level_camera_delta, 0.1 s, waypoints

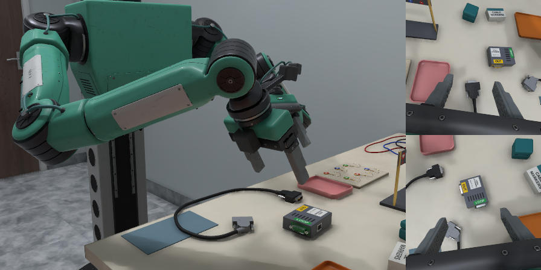R 130 215 645, 42 86 29, 63 -4 -78, 88. L 202 219 851, 33 74 -59, -83 -7 -55, 66. Camera 346, 0 23 97, 100 1 0

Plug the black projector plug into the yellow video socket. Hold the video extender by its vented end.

R534548514497496505500 L487550482505478496500
